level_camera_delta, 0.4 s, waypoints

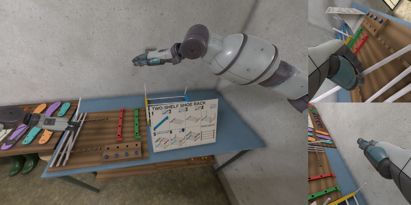R -11 281 494, -23 96 17, -76 -28 59, 35, tips 73 128 92, 37 177 119, 6 190 126. L -499 564 362, -1 91 40, -100 3 -8, 7, tips 21 -45 153, 30 -72 154, 6 -73 154. Base. Head -7 43. Camera 690, 0 69 73, 100 0 0

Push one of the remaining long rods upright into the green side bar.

R500500500500500500499t499501500i500500500m500500500 L506442503550506500493t502485495i499511496m500505498 B500500500
